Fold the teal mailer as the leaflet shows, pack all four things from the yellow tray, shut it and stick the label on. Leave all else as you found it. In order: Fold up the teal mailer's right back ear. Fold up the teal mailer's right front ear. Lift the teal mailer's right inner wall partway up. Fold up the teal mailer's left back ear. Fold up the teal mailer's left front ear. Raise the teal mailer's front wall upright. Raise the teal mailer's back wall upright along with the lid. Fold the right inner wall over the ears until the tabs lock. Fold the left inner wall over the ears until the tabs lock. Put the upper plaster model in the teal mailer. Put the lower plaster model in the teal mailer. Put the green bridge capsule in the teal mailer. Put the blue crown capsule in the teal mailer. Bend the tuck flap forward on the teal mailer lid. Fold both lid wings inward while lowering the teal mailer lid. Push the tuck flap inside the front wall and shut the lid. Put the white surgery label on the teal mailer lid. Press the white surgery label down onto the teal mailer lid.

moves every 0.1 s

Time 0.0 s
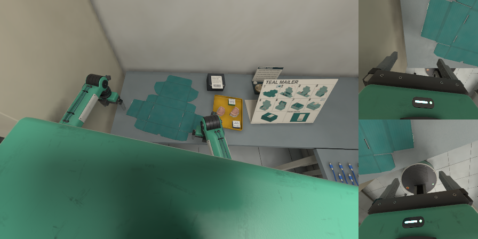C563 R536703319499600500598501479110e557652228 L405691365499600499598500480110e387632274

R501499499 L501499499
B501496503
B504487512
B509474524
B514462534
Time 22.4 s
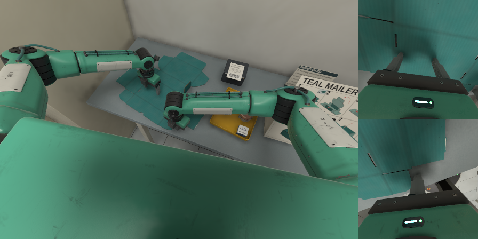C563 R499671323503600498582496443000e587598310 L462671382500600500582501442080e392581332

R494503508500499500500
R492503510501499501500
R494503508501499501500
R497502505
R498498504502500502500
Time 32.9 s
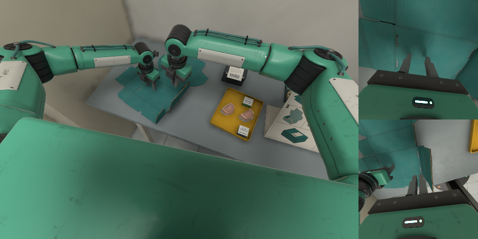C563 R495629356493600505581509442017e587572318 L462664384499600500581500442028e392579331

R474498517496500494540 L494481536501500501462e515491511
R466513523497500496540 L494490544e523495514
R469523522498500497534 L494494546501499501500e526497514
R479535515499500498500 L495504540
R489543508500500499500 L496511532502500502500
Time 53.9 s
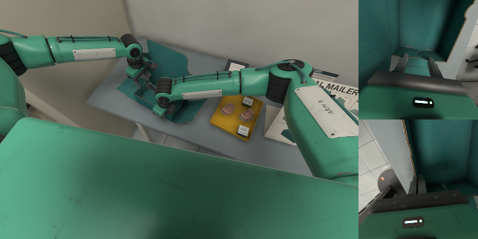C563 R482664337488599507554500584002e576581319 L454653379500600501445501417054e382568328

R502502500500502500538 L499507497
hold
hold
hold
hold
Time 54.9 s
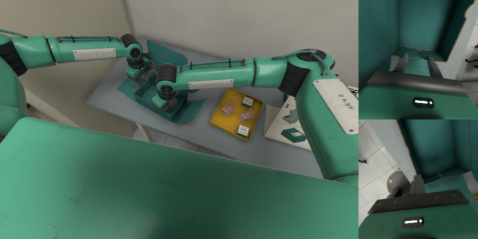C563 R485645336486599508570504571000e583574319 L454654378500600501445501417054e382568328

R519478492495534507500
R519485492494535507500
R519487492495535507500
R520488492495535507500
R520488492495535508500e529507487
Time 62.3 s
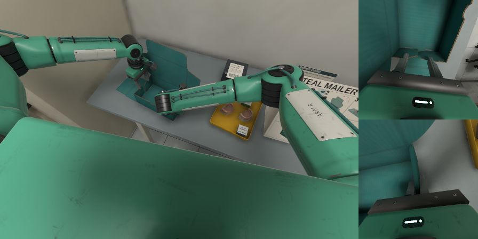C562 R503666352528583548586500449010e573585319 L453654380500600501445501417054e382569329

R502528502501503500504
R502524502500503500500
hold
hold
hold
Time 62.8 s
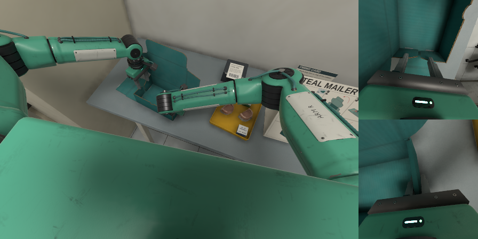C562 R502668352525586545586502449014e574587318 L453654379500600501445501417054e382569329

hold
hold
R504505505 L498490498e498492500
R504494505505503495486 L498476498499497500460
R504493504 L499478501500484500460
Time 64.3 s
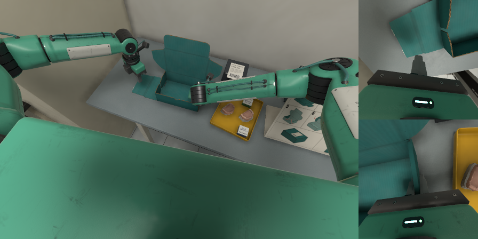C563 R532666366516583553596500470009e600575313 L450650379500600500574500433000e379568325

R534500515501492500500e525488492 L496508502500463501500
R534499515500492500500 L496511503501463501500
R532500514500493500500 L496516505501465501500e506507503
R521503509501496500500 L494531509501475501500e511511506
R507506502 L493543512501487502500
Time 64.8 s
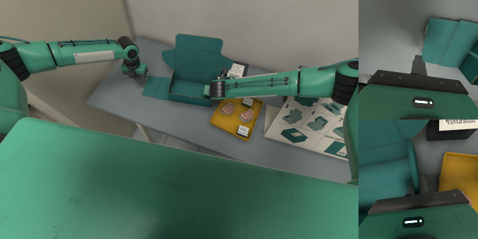C563 R546666373510583555598501481009e612570309 L446661383498600501599503483000e381572326

R501506499 L494541509500495502500
L497531504
L500516500
hold
L501504499
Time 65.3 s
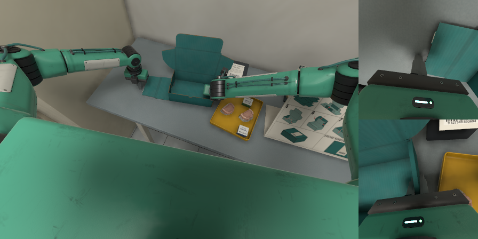C563 R546666373510583554598501481009e612570310 L445671386496600501599504486000e385578328

L501504499500500500500
L502503501
L504500511500503500500
L506498521500505500500
L508498517501504500500
L509499505
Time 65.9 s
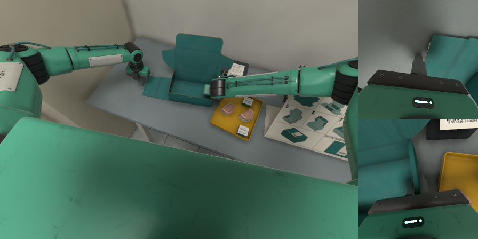C563 R546667373510584553598500482009e612570309 L447671391496600500598504481000e389579330

R501504498503500499500 L510500497
L509501497
L507501498
R500505499 L506500498
L504497498499500498500
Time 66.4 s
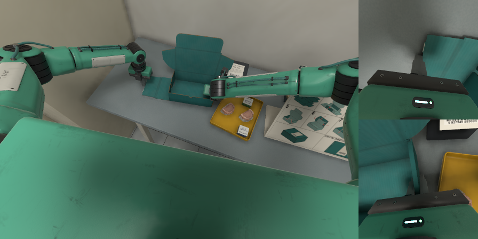C563 R546667373510584553598500482009e612570309 L449671391496600501598504481000e391579331

L504492498499500496500
L505486498499500495500
L507481497499500494500e495492499
L510480497499500494500
L512480497499500495500
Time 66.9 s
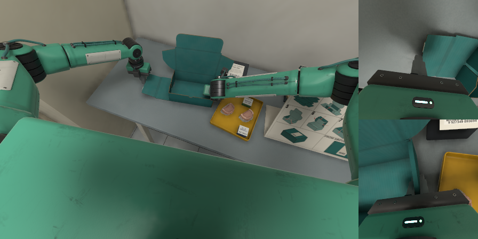C563 R546667373510584553598500481009e612570309 L451665391504600500598496482000e388577329

L514483496499501495500
L513486496499501495500
L498499499
L484513502500500498500
L483525503
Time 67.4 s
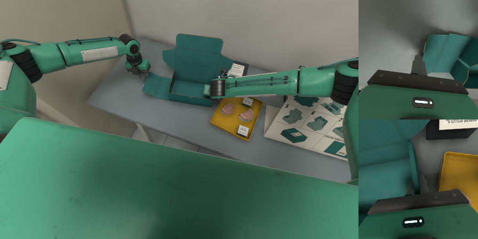C563 R546667373510584553598500481009e612570309 L451663391510600499598490481000e385577328

L492529501
L502520499
L507506498500500499500
L507494498498500493500
L505489497497500486500e491501494
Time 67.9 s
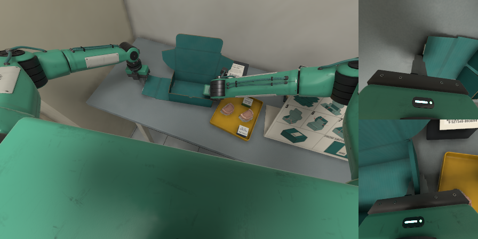C563 R546667373510584553598500482009e612570309 L450670391514599497597486481000e386581327

L505487497497500482500e488502491
L507486498497500481500e490505491
L509487498496500481500
L511489498496500482500
L513493497497500483500
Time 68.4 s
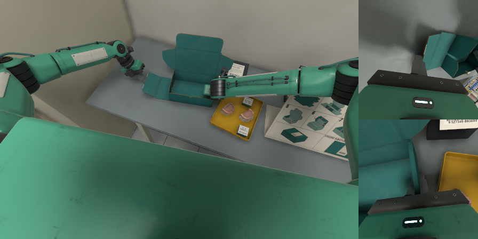C563 R546666373510584553598500482009e612570309 L453664390544590492588456483000e381583322

L515496497497500484500
L516497496497500487500
L517494495498500492500
L518484495
L519473495501500501500
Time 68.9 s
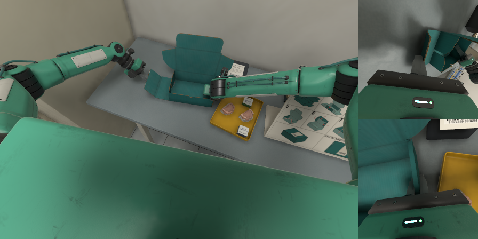C563 R546667373510584553598500482009e612570309 L462660389562577488576436485000e381587320

L524467494501500505500e502482509
L530468492501500508500e507479514
L534472492502500511500
L537477492503501514500
L540483491503501515500
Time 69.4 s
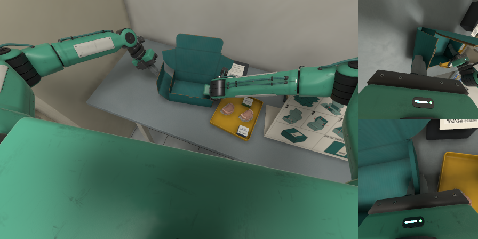C563 R546667373510584553598500482009e612570309 L475646386552585490583447484000e385578327

L541489491503500516500
R500504499 L537494491504500518500
L532497492504500519500
L525501494504500518500e541487522
L518504496503500515500
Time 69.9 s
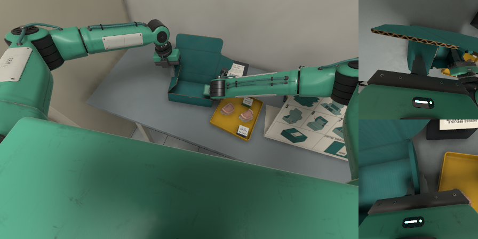C563 R546667373510584553598500482009e612570309 L494642382520598496596480481000e403571340

L511502498502500509500
L505500498
hold
hold
L498503500501500504540
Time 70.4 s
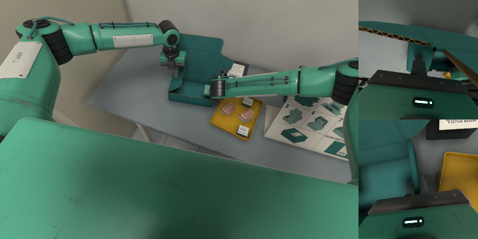C563 R546667373510584553598500482009e612570309 L497643381511599498598488481000e409569342

L495507501502500508540
L492511501501500507540
L492512501500500502540
L490513501500500498531
L490511501499500496500
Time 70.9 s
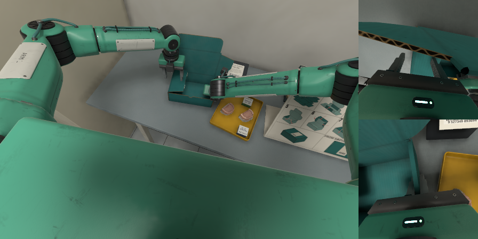C563 R546667373510584553598500482009e612570309 L493648382505600500598496481072e410571342

hold
L498503500500500498500
L501505499499501494500
L500508499497501488492
L500508499497500485500
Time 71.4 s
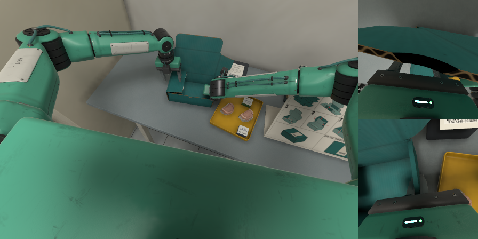C563 R546667373510584553598500482009e611570309 L491652383516599497597484481072e404574339

L501506499497500485480
L506503498e497506497
L511503497500500500496
L509508498502500509500
L503517499504499516493
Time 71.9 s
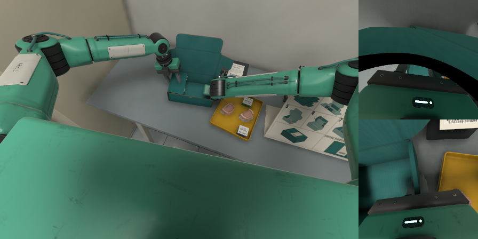C563 R546667373510584553598500482009e612570309 L495655382524597496595476481049e404577339

L499523503509499518500
L499523505513499516492
L497516507517499509500
L497509508520499501491
L496504509522500496500e487502495
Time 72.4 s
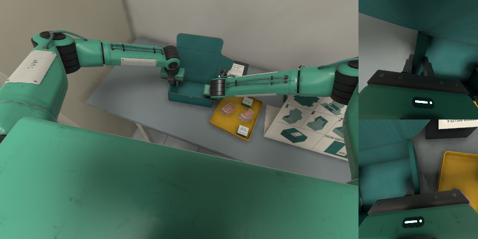C563 R546667373510585552598500481009e611570309 L493663385503598521598501481026e410577341

L496502508522500495490e486504494
L494501507523500495500e484508492
L493502506522500496490
L494508505515499498490
L495515504506499500492
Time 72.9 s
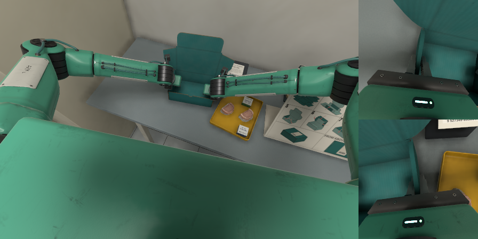C563 R546667373510585551598500480009e611570310 L492663388512583554598499480012e403580337

L497516502501499502494
L497513501500499502495
L497512501499499500495
L497512501499499500500
hold
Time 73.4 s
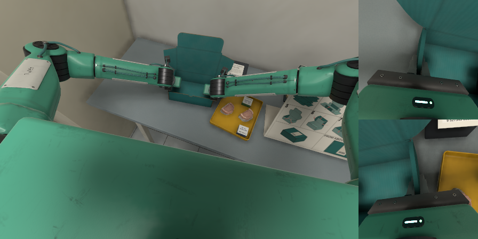C563 R546667374511585552598500480009e611570310 L492664389511582556598500480009e403581338

hold
L498517501
L499522501
L500528500
L501532500499499500510
L500531500499498500504
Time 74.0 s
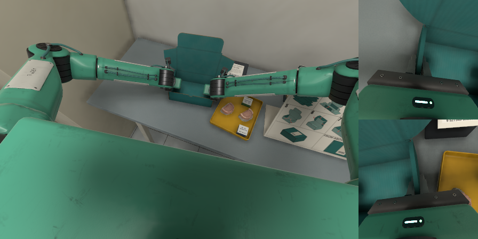C562 R547667374511585552598500480009e611571311 L492667389511583555598501480020e405584338

hold
hold
hold
hold
R498502501504497499521 L500518505504499499516
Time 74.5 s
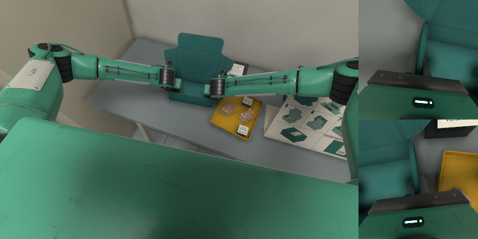C562 R547667374511585552598500480009e611571311 L492668388511585552598500480014e405583339

hold
hold
R499504500503499500500
hold
hold
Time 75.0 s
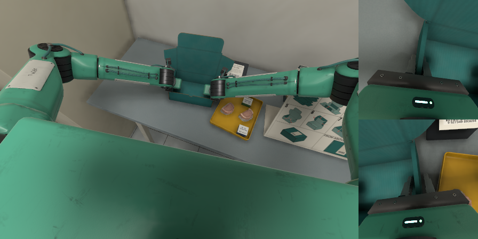C562 R546667375509584554598501482030e612571311 L493668388511585551598499480017e405583339

hold
hold
R500491499 L499503505505498500500e502502500
R500467499e507478500 L499477505e496488502
R504447495499504501535e513465497 L498451505504503501500e487475502
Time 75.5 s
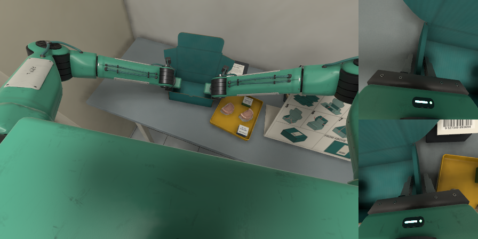C563 R546661373510583554598500482030e613567309 L492665388510585552598500481030e404580337

R510443484495510503500e518463493 L494435501501510503500e480462501
R518457472490516506500e521473488 L489442498498518506510e480457500
R525475467486522508500 L486456501496525509500
R529493465483525509500 L483471503494530511500
R530503464482525509500 L482479504492531511500
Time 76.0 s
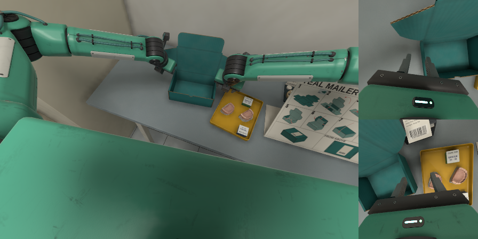C563 R557642360513593533588504452065e626554302 L486639389517589543584510447040e394560337

R527516465484523508500e521510482 L481482504492531511500
R521531471487519507500e512518488 L481485502493531511500
R514533480491513505500e506518493 L480486502493532512500
R506518491496506502500e502512497 L480487503493532512500
Re498505501 L480486503493532512500
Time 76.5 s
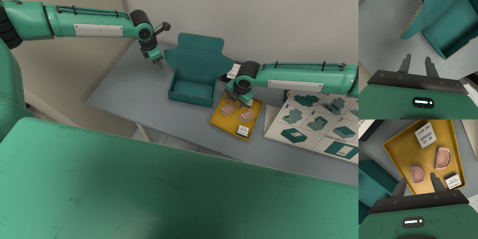C563 R566654348509599510570501428065e632561295 L475631391515597519538512408040e390550335

L479486502493531512500
L479485503493531511500
L479486503492531511500
L484489502494525509500
L492494501498513505500
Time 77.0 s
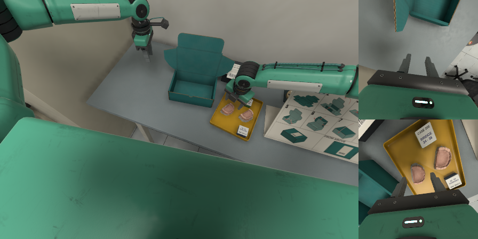C563 R566654348510599510570500428065e632561295 L465624393502600500484501401040e393547336

L498498499500503502500
hold
hold
L500500499
R501500499
L499501499
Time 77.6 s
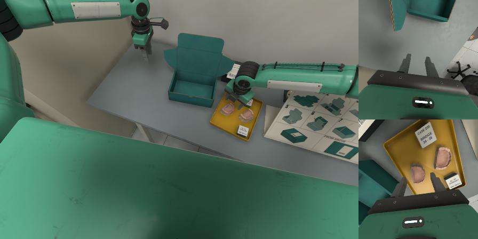C563 R566654348510599510570500429065e632561295 L464624393500600500481500402040e393546336

R501500498
hold
hold
hold
R495507497500508500497
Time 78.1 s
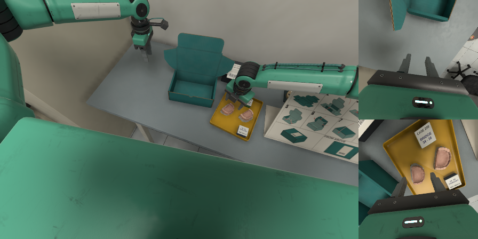C563 R566655348510599510569500428065e632561295 L464624393500600500481500402040e393547336

R491515495500514500500
R493519496500511500500
R498519498
R500522499e493512504 L500499498
R500523499500500500497e493511504
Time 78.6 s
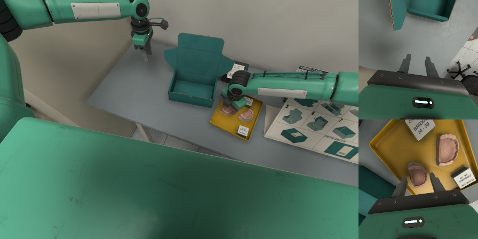C563 R564664347511599508559500419062e629568297 L464624393500600500481500402040e393546336

R500517499
R500509499500499500497
hold
R500500499501500500497
hold
